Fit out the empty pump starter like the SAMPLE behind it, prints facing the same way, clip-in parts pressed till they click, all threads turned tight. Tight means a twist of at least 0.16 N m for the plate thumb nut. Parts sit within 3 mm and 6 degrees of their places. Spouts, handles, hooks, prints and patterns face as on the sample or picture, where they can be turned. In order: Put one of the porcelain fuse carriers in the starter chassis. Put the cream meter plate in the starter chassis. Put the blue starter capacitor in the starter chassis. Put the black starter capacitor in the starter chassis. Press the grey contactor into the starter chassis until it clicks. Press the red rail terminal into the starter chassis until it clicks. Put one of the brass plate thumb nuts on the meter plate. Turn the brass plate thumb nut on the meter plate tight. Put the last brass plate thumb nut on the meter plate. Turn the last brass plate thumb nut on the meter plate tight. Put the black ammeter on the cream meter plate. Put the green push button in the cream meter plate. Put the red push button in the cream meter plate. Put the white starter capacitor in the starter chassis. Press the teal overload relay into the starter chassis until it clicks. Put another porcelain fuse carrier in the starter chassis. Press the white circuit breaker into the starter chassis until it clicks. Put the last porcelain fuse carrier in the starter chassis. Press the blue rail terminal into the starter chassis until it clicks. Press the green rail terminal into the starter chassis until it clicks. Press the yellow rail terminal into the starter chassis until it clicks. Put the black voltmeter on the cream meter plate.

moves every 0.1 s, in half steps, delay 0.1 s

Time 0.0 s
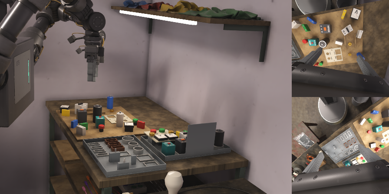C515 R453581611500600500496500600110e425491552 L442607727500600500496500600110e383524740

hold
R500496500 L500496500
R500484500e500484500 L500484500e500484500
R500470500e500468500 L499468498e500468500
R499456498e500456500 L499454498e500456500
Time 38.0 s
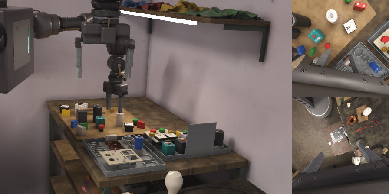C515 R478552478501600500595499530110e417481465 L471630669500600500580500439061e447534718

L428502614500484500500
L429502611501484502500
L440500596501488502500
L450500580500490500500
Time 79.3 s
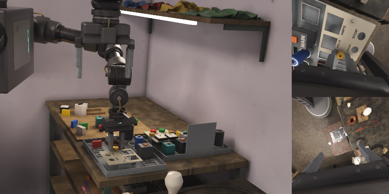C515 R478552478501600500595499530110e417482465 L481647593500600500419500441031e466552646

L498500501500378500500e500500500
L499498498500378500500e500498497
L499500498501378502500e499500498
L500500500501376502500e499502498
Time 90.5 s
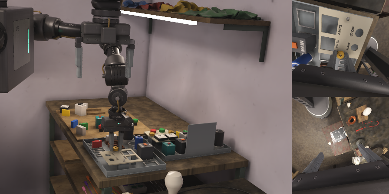C515 R478552478501600500595499530110e417481465 L481648593500600500404500473023e466541640

L499500498498622501500e501502502
L499500498498620501500e502498499
L499500498498622501500
L499500498500614500510
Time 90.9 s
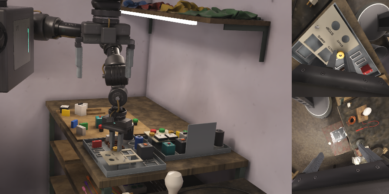C515 R478552478501600500595499530110e417481465 L481648593500600500411500546023e466541640

L499500498500578500508
L497500500500538500500
hold
L501498502500502500500
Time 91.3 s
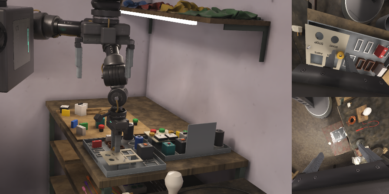C515 R478552478501600500595499530110e417481465 L480648593500600500460500592031e465537637

hold
hold
hold
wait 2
L500500500500454500500
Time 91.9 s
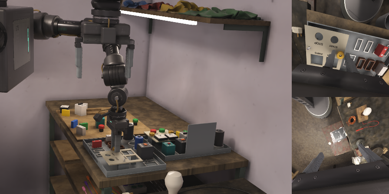C515 R478552478501600500595499530110e417481465 L481648593500600500461500592031e465537637

L500500500500406500500
L498500501500378500500
L498500501500380500500
L501502502500380500500
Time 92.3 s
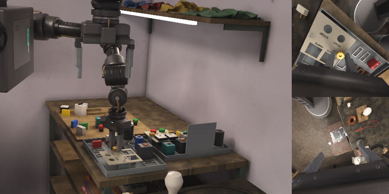C515 R478552478501600500595499530110e417481465 L480647593500600500420500560031e466541640

L500500500500378500500
L500500500500380500500
L500500500500378500500
L500500500501378502500
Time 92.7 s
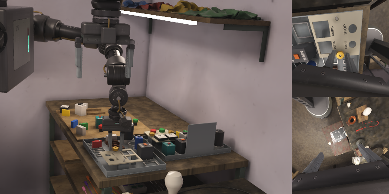C515 R478552478501600500595499530110e417481465 L481647593500600500402500479031e466548644

L498500501501378502500
L498500501502380499500e498518507
L500500500502380499500e498510504
L500500500502378499500e500498497
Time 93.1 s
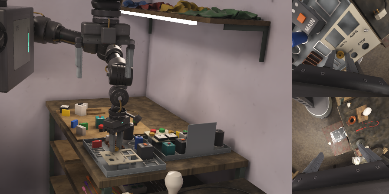C515 R478552478501600500595499530110e417481465 L480648593499600500451499413031e466554647

L499500498500378500500e500500497
L500498500500380500500e500500500
L500500500500378500500e500500497
L500500500500378500500e500500500
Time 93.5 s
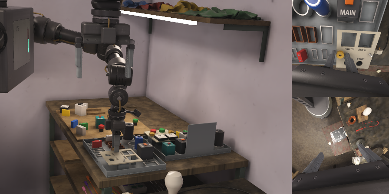C515 R478552478501600500595499530110e417481465 L481648593500600500524500403031e466555646

L500500500500378500500e500496500
L500500500500378500500e500498500
L500500500500380500500e500502497
L498500501501378502500e498502501
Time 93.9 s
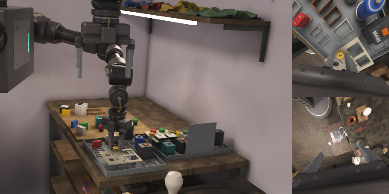C515 R478552478501600500595499530110e417481465 L481648593500600500593500464031e466554646

L498498501500376500500e500502500
L500500500500380500500e500498500
L500500500500380500500e500502500
L500498500500378500500e500500500
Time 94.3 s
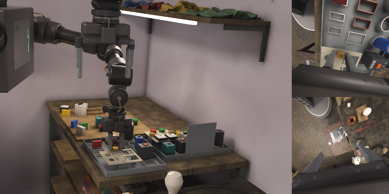C515 R478552478501600500595499530110e417481465 L480648593500600500588500547031e466555646

L498500501500384500500
L500500500500424500500
hold
hold
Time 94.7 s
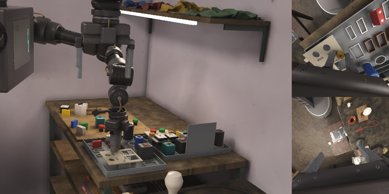C515 R478552478501600500595499530110e417481465 L481648593500600500534500594031e466557647

hold
L498500501500548500488e504480495
L498500501500594500500
L500498500500618500500
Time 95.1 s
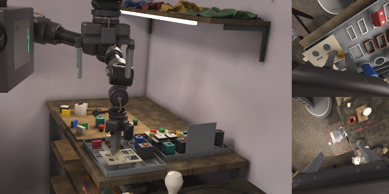C515 R478552478501600500595499530110e417481465 L481648593500600500542500591031e466555646

L500498500500620500500
L499498498498622501500
L499498498498620501500e502466486
L499500498500620500500
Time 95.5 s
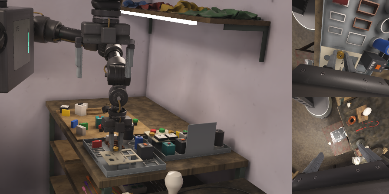C515 R478552478501600500595499530110e417481465 L481648593500600500595500530023e466550645

L499500498500620500500
L499498498500620500500
L499498498500622500500
L499498498500618500500e500490493
